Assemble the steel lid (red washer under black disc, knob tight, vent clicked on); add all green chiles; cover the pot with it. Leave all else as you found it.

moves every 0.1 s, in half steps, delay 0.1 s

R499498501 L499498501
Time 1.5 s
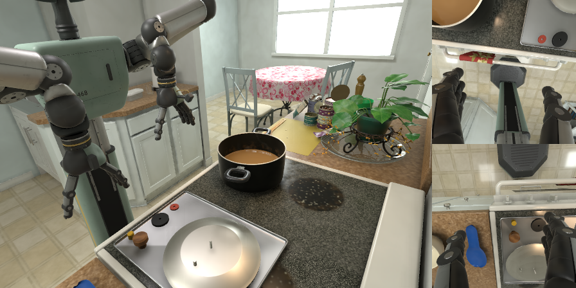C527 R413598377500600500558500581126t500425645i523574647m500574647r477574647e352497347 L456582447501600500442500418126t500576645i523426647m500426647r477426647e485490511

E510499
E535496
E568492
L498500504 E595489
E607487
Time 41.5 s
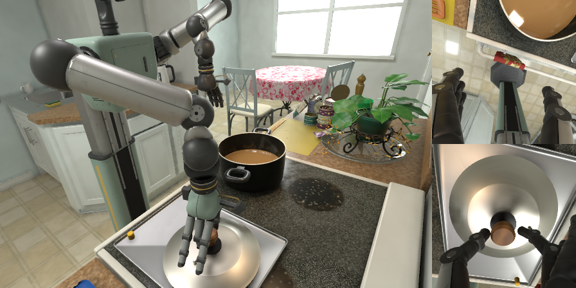C527 R486619359500600500470500405045t500467645i523602629m500531646r477598633e419515375 L486582490501600500459500409126t500576645i523426647m500426647r477426647e502490559

R497498503500460500500r500504496
hold
hold
hold
R501494502499502498500t500502500m500499500
R501492502499504498500t500505500m500496500r500504496
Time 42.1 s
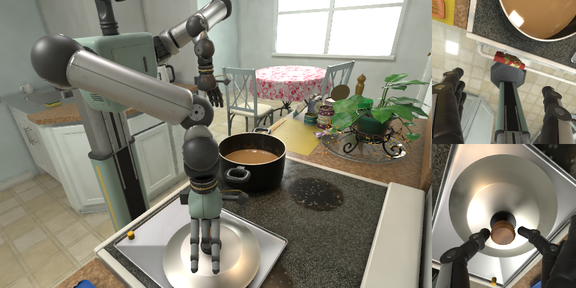C527 R486619359500600500494500400045t500467645i523602629m500531646r477598633e420513376 L486582490501600500459500409126t500576645i523426647m500426647r477426647e502490559

R499492503500506500500t500505500
R497496503500506500500t500506500m500496501
R499498503500506500500t500500499m500496500
R498498501500510500500m500495500
R498498501500532500500t500499500m500498500
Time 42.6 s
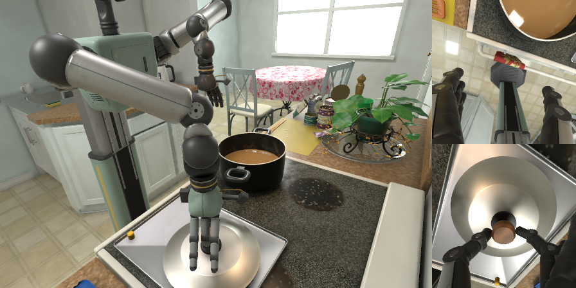C527 R487618359500600500490500401037t500471645i523602629m500527647r477598633e420513375 L486582490501600500459500409126t500576645i523426647m500426647r477426647e502490559

R496498502500556500500t500506499i500499501m500495499r500504497
R497498503500582500500t500510498i500495504m500490497r500501499
R497500503500600500500t500513497i500494505m500486495r500497502
R497500503500608500500i500494505r500493505
R497498503500612500500i500494505m500486496r500494505
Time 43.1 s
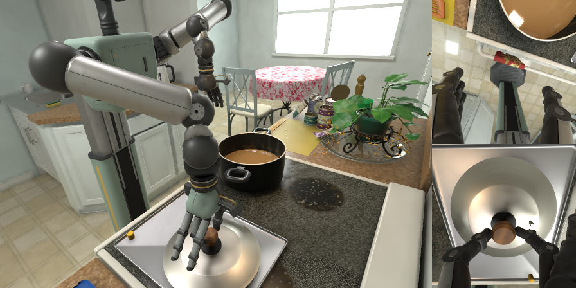C527 R487618359500600500436500423034t500472645i523599632m500524646r477599633e419517374 L486582490501600500459500409126t500576645i523426647m500426647r477426647e502490559

R497498503502612499500i500494505r500493505
R497498503502610499500i500493505r500493504
R497498503500612500500i500493504r500494504
R497498503500610500500i500495503r500493504e505508502
R498498505500612500500i500494503r500493504e509500505
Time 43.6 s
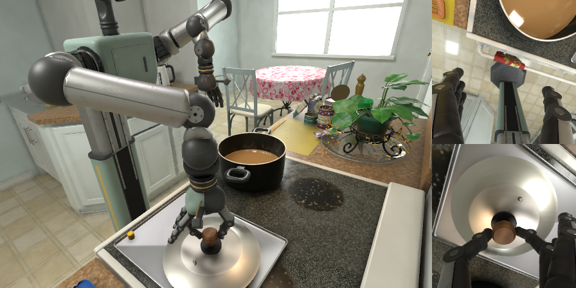C527 R486618359500600500401500517034t500473645i523589639m500525646r477588640e417523372 L486582490501600500459500409126t500576645i523426647m500426647r477426647e502490559

R500498504500610500500i500493504r500495503e509500505
R500498504500610500500r500496502e509502505
R500498504502610499500i500495503r500497501e509502505
R500498504502610499500
R501498502500612500500e509498505
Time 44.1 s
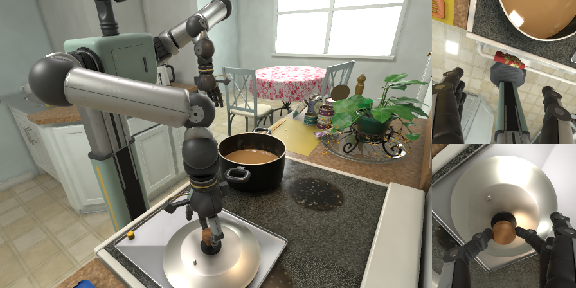C527 R486618359500600500465500594034t500473645i523581644m500525646r477581644e417523373 L485582490501600500459500409126t500576645i523426647m500426647r477426647e502490559

R501498502500610500500r500498501
R501498502500610500500e509498505
R499498503500610500500
R499498503500610500500e509500505
R496498502502610499500
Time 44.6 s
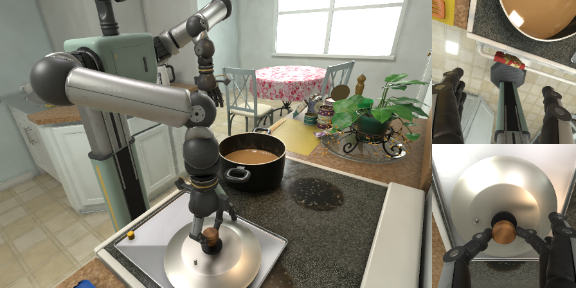C527 R487618359500600500563500577034t500473645i523580645m500525647r477578645e418523373 L486582490501600500459500409126t500576645i523426647m500426647r477426647e502490559

R498498501500612500500e509498505
R498498501500610500500
R498498501500610500500e509500505
R496498502500610500500
R496498502500612500500e506498504
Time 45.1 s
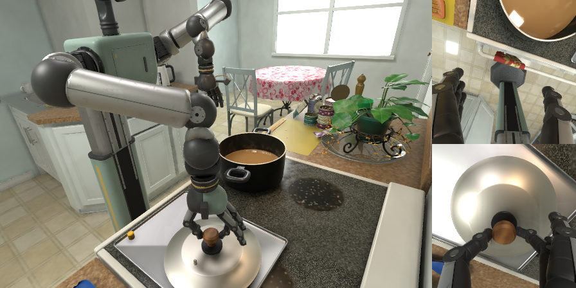C527 R487618359500600500599500485034t500473645i523580645m500525647r477578645e418523373 L486582490501600500459500409126t500576645i523426647m500426647r477426647e502490559

R496498502502610499500
R496498502500606500500
R496498502500592500500t500509498i500500499m500484495e505512502
R496498502500572500500
R496498502500540500500
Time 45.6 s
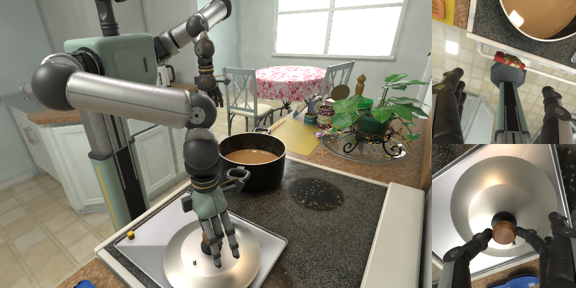C527 R487618359500600500542500409034t500473645i523579645m500525647r477578645e417525373 L486582490501600500459500409126t500576645i523426647m500426647r477426647e502490559

Ri500499501
R497498503500502500500
hold
Rt500507498i500499500m500488497
R497498503500498500500t500502499i500500499m500496499
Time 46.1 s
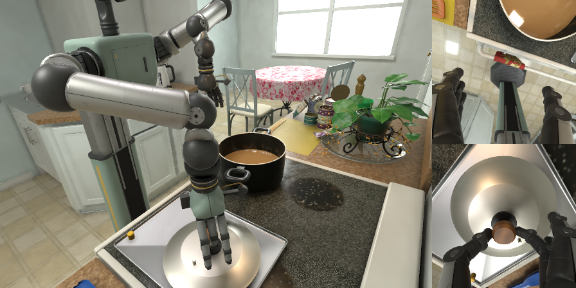C527 R487618359500600500525500403034t500473645i523578645m500525646r477578645e417525372 L486582490501600500459500409126t500576645i523426647m500426647r477426647e502490559

R497498503500490500500t500499500i500501499m500501500
R497498503500468500500
R499498503500444500500t500499500
R499498503499416498500t500499500m500501500
R502498504499398498500t500497500m500502500e510482507
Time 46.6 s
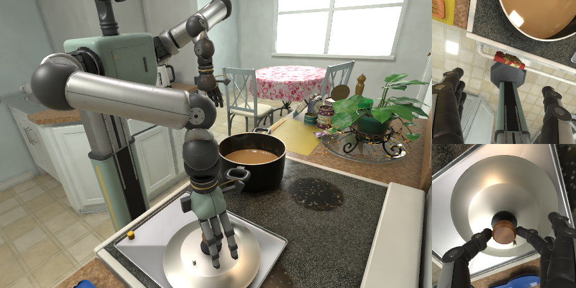C527 R487619359500600500554500416038t500471645i523579644m500527647r477578645e418525373 L486582490501600500459500409126t500576645i523426647m500426647r477426647e502490559

R499498503498390501500t500496500m500504500
R500496504498390501500m500503500
R498498505500388500500t500498500i500506497r500506497
R499496503500390500500i500514492r500514492e510482509
R499496503500390500500i500517490r500519489
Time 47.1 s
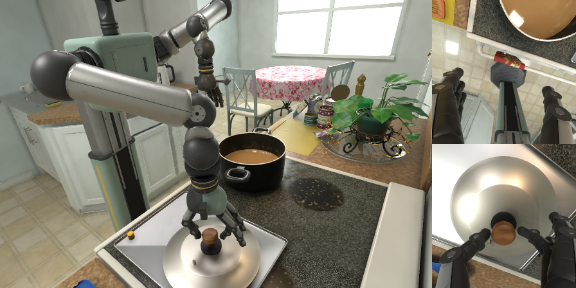C527 R487619359500600500600500504045t500468645i523582643m500530647r477580644e418520374 L486582490501600500459500409126t500576645i523426647m500426647r477426647e502490559

R499496503497390499500i500516489r500515490
R497498503497388499500i500511492r500512491e506498504
R497498503500390500500i500507494r500505496
R497498503500388500500r500503498e508508503
R497496503498388501500i500502498r500504496
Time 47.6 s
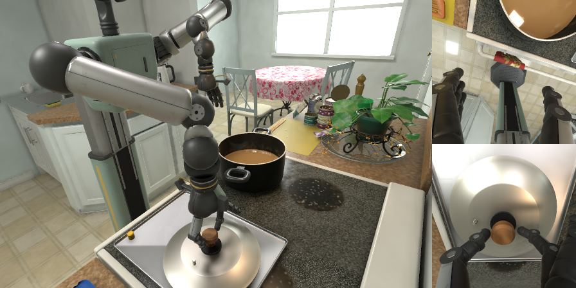C527 R487618359500600500547500588045t500468645i523601631m500531647r477599633e419517374 L486582490501600500459500409126t500576645i523426647m500426647r477426647e502490559

R496500502498388501500r500503497e505506502
R499498503500390500500e505508502
R496498502500392500500
R496496502498388501500e505506502
R499496503498390501500
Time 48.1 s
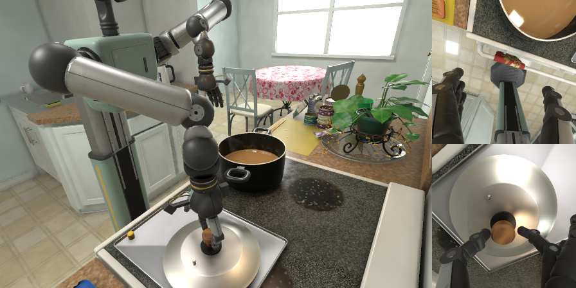C527 R486618359500600500447500585045t500468645i523602629m500531647r477598633e419517374 L486582490501600500459500409126t500576645i523426647m500426647r477426647e502490559

R496500502500390500500e505506502
R499498503499388498500
R497498503500388500500e506500504
R499496503498388501500e508508503
R498498501498390501500
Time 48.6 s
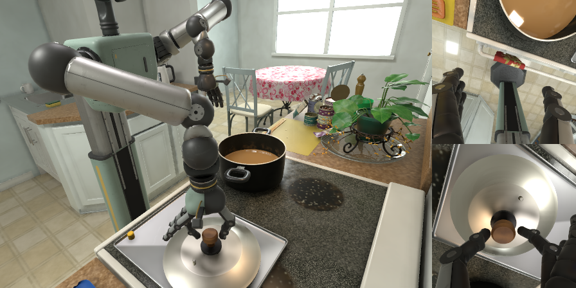C527 R486618359500600500400500496045t500468645i523602629m500531647r477598633e419517374 L486582490501600500459500409126t500576645i523426647m500426647r477426647e502490559

R498498501500392500500e506500504
R501496502500390500500
R499498503500390500500e506502504
R499496503499392498500
R496498502500408500500
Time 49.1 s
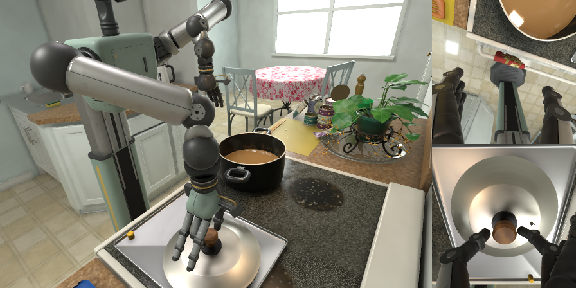C527 R487618359500600500453500412045t500468645i523602629m500531647r477598633e419516375 L486582490501600500459500409126t500576645i523426647m500426647r477426647e502490559

R499498503498428501500
R499498503500460500500
hold
hold
hold
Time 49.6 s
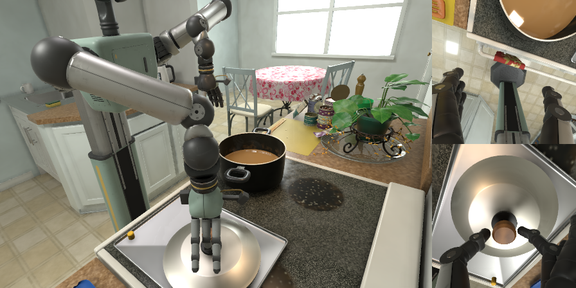C527 R487619359500600501495501400045t500468645i523602629m500531647r477598633e420514375 L486582490501600500459500409126t500576645i523426647m500426647r477426647e502490559

hold
R498496501497502499500t500501500m500498500r500504496
R498496501497506499500t500505500m500495500
R498496501500506500500
R498498501500506500500t500505500m500495500
R499498503500506500500t500499500m500495500
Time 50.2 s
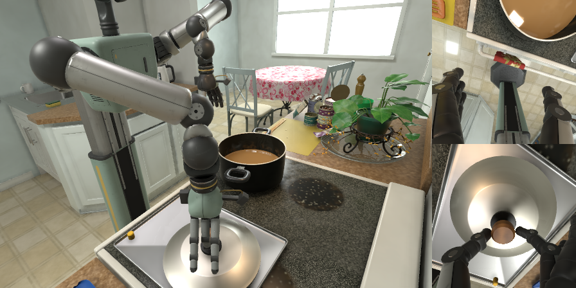C527 R487618359500600500491500400038t500471645i523602629m500527647r477598633e419514375 L486582490501600500459500409126t500576645i523426647m500426647r477426647e502490559

R496498502500510500500t500499500m500495500
R496498502500530500500t500503499m500496499
R497498503500556500500t500508498i500497503m500492497r500503498
R497498503500584500500t500512497i500494505m500487495r500499501
R497498503500600500500m500485495r500496503
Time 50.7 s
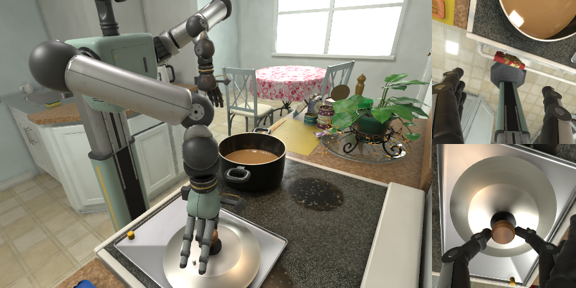C527 R486618359500600500460500408035t500471645i523601630m500524647r477599633e419516375 L486582490501600500459500409126t500576645i523426647m500426647r477426647e502490559

R497498503502608499500i500494505r500493506
R497498503502612499500i500494505r500493505
R497498503500612500500i500493505r500494504
R497498503500612500500i500493505
R499498503500610500500i500493504e505506502
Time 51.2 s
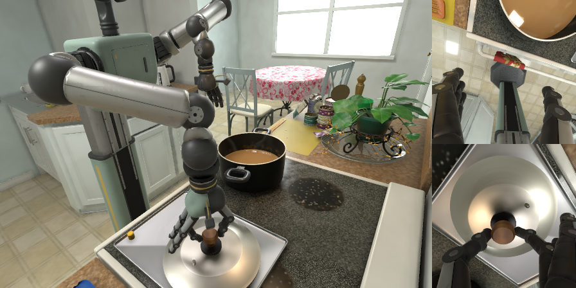C527 R486618359500600500401500487034t500472645i523592638m500524646r477588641e417522373 L486582490501600500459500409126t500576645i523426647m500426647r477426647e502490559

R499498503500610500500i500494504r500502498
R499498503500610500500e509498505
R497498503502610499500i500495503m500486496
R499498503500610500500i500498501e509498505
R499498503500610500500
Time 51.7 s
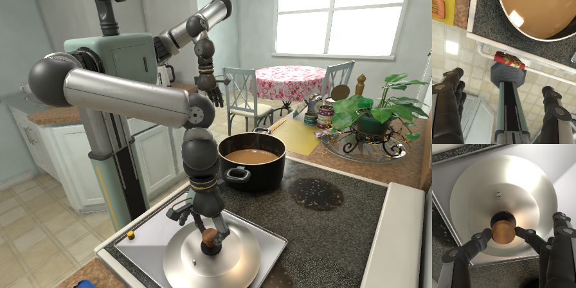C527 R486619359500600500439500579034t500472645i523584643m500524646r477584643e417523372 L486582490501600500459500409126t500576645i523426647m500426647r477426647e502490559

R499498503500610500500e509500505
R499498503502612499500i500499500
R499498503500610500500e509500505
R497498503500610500500i500498501
R499498503500612500500i500497501e511502506
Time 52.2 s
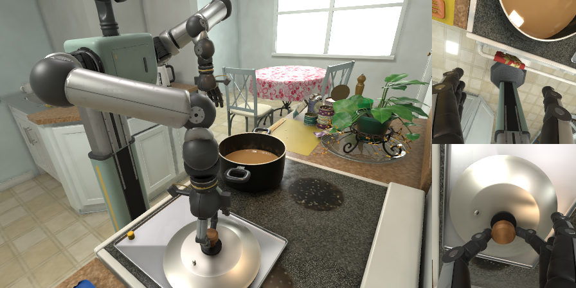C527 R487618359500600500537500593034t500472644i523582643m500524646r477584643e418523373 L486582490501600500459500409126t500576645i523426647m500426647r477426647e502490559

R498498501502612499500e509498505
R498498501500612500500e509498505
R496498502500610500500i500498501
R496498502500608500500e509502505
R496498502502610499500
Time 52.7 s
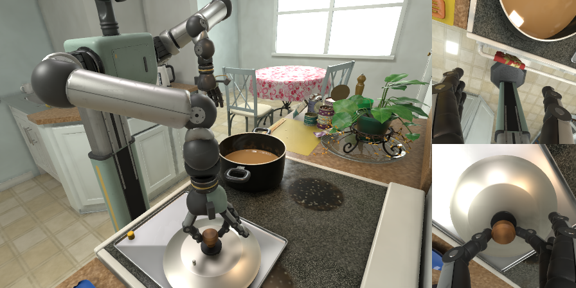C527 R487619359500600500599500514034t500472644i523579645m500524646r477584643e418524373 L486582490501600500459500409126t500576645i523426647m500426647r477426647e502490559

R497498503500610500500e509500505
R499498503500612500500
R498498501500610500500e509500505
R496498502499608498500
R497498503500590500500
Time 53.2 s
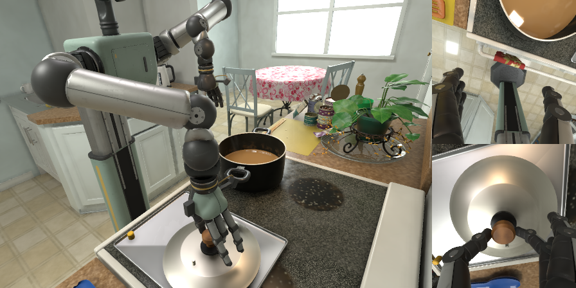C527 R487619358500600500562500422034t500472644i523578645m500524646r477584643e418523373 L486582490501600500459500409126t500576645i523426647m500426647r477426647e502490559

R497498503502570499500
R499498503500540500500
hold
hold
R499498503500498500500t500507499m500489497r500504497
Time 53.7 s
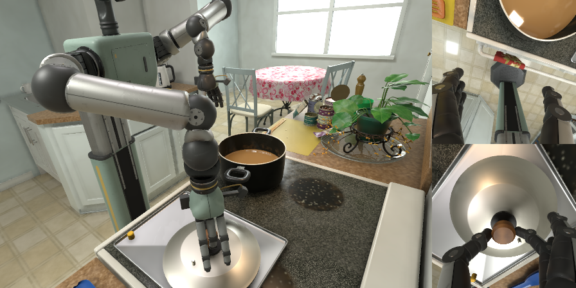C527 R487619359500600500523500403034t500472644i523578645m500524646r477584643e417526372 L486582490501600500459500409126t500576645i523426647m500426647r477426647e502490559

R499498503500492500500t500502499m500496499r500501499
R499498503499468498500t500499500m500501500r500501500e503490503
R499498503499442498500
R497496503500416500500t500499500m500501500
R499496503498400501500t500499500m500501500
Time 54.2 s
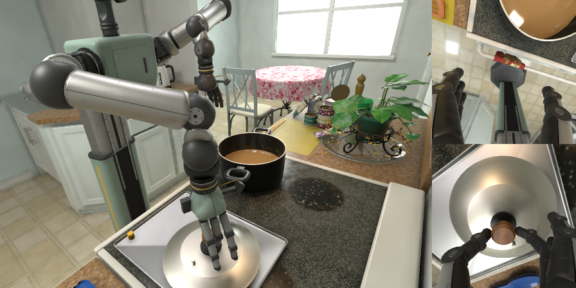C527 R487619359500600500553500415038t500471645i523578645m500526647r477583644e417524373 L486582490501600500459500409126t500576645i523426647m500426647r477426647e502490559

R499498503498392501500t500497500i500504498m500504500r500504498e516480511
R498498505500388500500t500496500m500505500
R500496504500388500500i500507497m500504500r500504497
R497498503498390501500t500499500i500513493r500507495
R499498503498388501500i500514492r500512491
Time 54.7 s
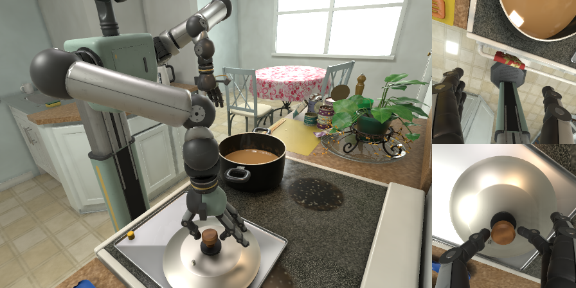C527 R487619359500600500600500502045t500467645i523584643m500531647r477586642e418519374 L486582490501600500459500409126t500576645i523426647m500426647r477426647e502490559

R497498503500390500500i500511492r500512492e509496505
R497496503500390500500i500507495
R497498503500388500500i500504496r500510492e505506502
R499498503500390500500i500505496r500506495
R496498502498388501500r500505495e505508502
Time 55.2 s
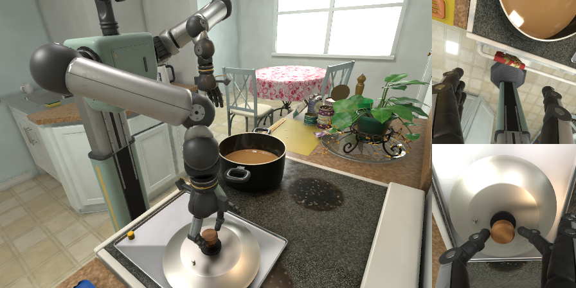C527 R487619359500600501548500588046t500467645i523595636m500531647r477599633e419517374 L486582490501600500459500409126t500576645i523426647m500426647r477426647e502490559

R499496503497390499500i500503497
R497500503500390500500i500504497e506500504
R497496503500390500500i500504497e505506502
R497498503498390501500i500508493
R496498502498392501500i500504496e505506502
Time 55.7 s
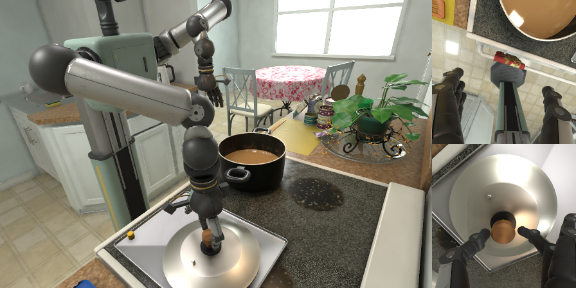C527 R486619359500600500448500586046t500467645i523599633m500531647r477602629e419517374 L486582490501600500459500409126t500576645i523426647m500426647r477426647e502490559

R498496501500388500500i500503497
R498498501500390500500i500501499e506500504
R499496503499388498500e505504502
R497498503500390500500
R498498501498388501500e509502505
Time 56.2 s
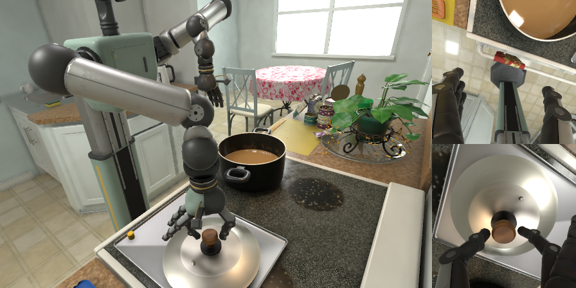C527 R486618359500600500400500498046t500467645i523603629m500531647r477602629e418517374 L486582490501600500459500409126t500576645i523426647m500426647r477426647e502490559

R501498502497390499500e508508503
R499500503500390500500e505508502
R499498503500390500500
R498496501500392500500
R499496503500408500500
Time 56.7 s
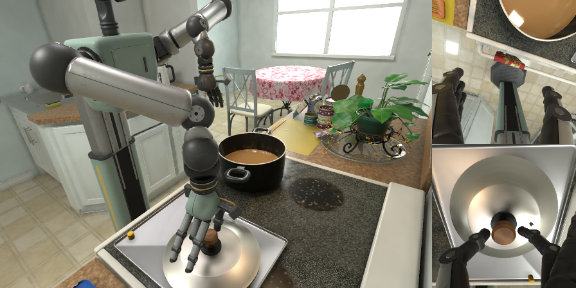C527 R487619359500600500452500412046t500467645i523603629m500531647r477602629e419517374 L486582490501600500459500409126t500576645i523426647m500426647r477426647e502490559

R499496503499428498500
R497498503499460498500
R496498502498488501500
R498498501
hold
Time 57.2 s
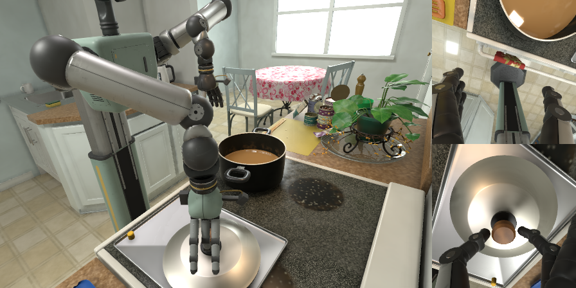C527 R486619358500600500494500400046t500467645i523603629m500531647r477602629e420514375 L486582490501600500459500409126t500576645i523426647m500426647r477426647e502490559

Rt500501500m500498500
R499496503500502500500t500504500m500495500
R496496502500504500500
R496496502500506500500t500504500m500495500
R499498503500506500500t500504500m500495500
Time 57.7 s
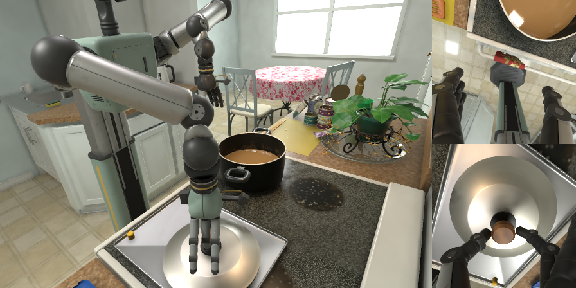C527 R486618358500600500492500400039t500470645i523603629m500527647r477602629e420514376 L486582490501600500459500409126t500576645i523426647m500426647r477426647e502490559

R499498503500506500500t500499500m500495500
R499498503500510500500t500501500m500497499
R498498501500532500500t500505499i500497502m500492498r500499501
R497498503500556500500t500509498i500494505m500487496r500497503
R497498503499582498500t500511497i500494505m500485495r500494505
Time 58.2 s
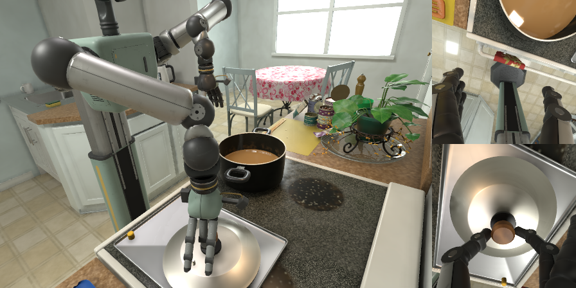C527 R487618358500600500473500404036t500471645i523601630m500524647r477602629e420515375 L486582490501600500459500409126t500576645i523426647m500426647r477426647e502490559

R495498504500600500500t500509498i500494505m500487496r500494505
R495498504502610499500t500509498i500494505m500486496r500494505
R497498503500612500500i500493505r500494505
R497498503500610500500i500493504r500493505
R500498504500610500500i500493504r500493504
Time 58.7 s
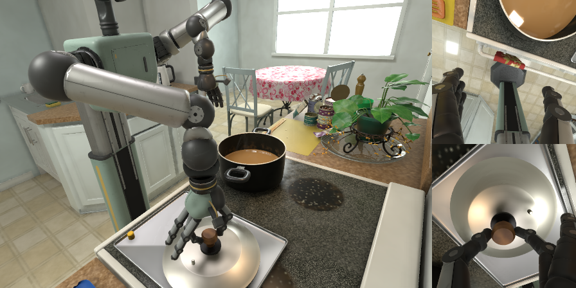C527 R486619358500600500405500468034t500472645i523592638m500524646r477594636e418520373 L485582490501600500459500409126t500576645i523426647m500426647r477426647e502490559

R500498504500608500500i500493504r500493504
R500498504500610500500i500493504r500493504e505504502
R499498503500610500500i500493504r500493504
R499498503500610500500i500493503r500493504e509498505
R499498503500610500500r500493503
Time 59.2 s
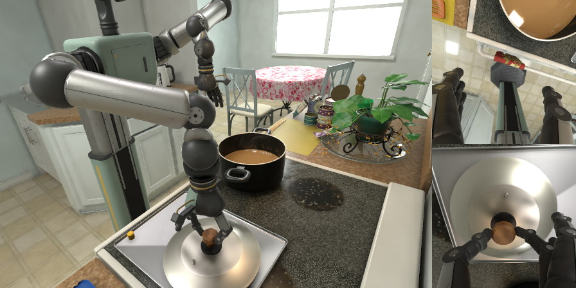C527 R486619359500600500424500564034t500472645i523582643m500524646r477583642e417524373 L486582490501600500459500409126t500576645i523426647m500426647r477426647e502490559

R499498503500612500500e509500505
R499498503502610499500e506496504
R499498503499608498500e506498504
R501498502500610500500
R498498501500610500500e509502505
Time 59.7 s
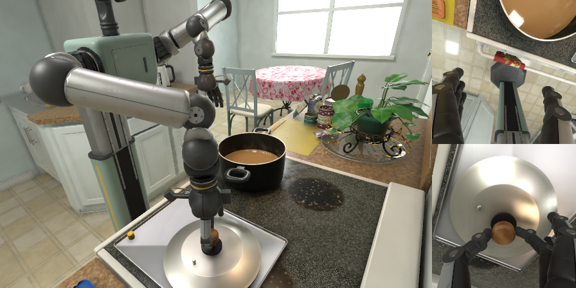C527 R487619359500600500517500599034t500472645i523578645m500524647r477577645e417523373 L486582490501600500459500409126t500576645i523426647m500426647r477426647e502490559

R498498501500612500500
R498498501500610500500e509500505
R499498503502610499500
R499498503500610500500e509498505
R498498501500610500500
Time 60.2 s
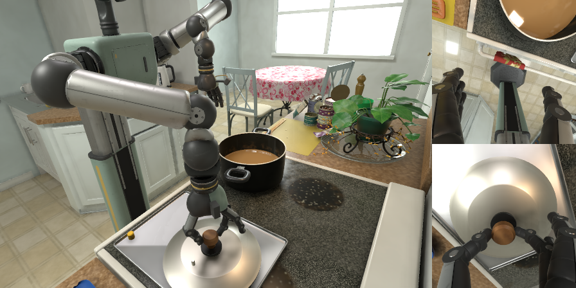C527 R487619359500600500594500534034t500472645i523578645m500524647r477577645e418524373 L486582490501600500459500409126t500576645i523426647m500426647r477426647e502490559

R496498502500608500500e506502504
R496498502500610500500e505504502
R496498502500610500500e505502502
R496500502502612499500
R497498503500608500500e502510499
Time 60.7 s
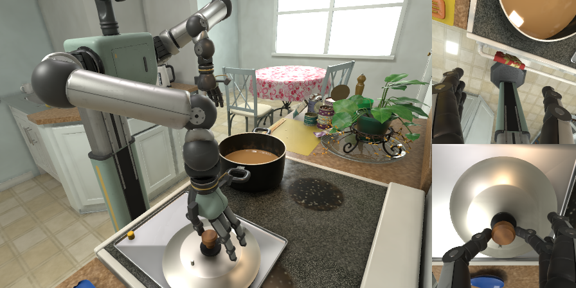C527 R487619358500600500578500437034t500472645i523578645m500524647r477577645e418524373 L486582490501600500459500409126t500576645i523426647m500426647r477426647e502490559

R497498503500592500500
R497498503500568500500
R497498503500538500500
Rt500507498m500488496
R497498503500502500500t500504499m500492498
